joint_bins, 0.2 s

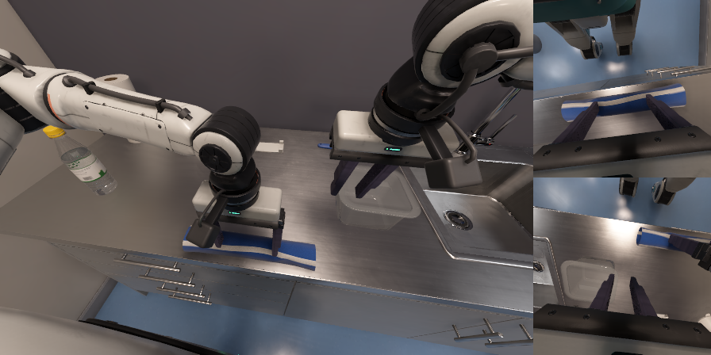R joints 120 32 -98 116 -78 84 -100, 415 -88 1080, 26 2 -97, -6 100 0, 36. L joints 103 33 -97 128 99 -83 97, 313 95 973, 0 0 -100, -5 100 0, 110. Torso joints 378. Base. Camera 149 17 1349, 69 15 -71, 21 -98 0

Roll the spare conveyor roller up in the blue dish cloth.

128 128 128 128 128 128 128 73 128 128 128 133 127 129 133 219 128 128 128 128
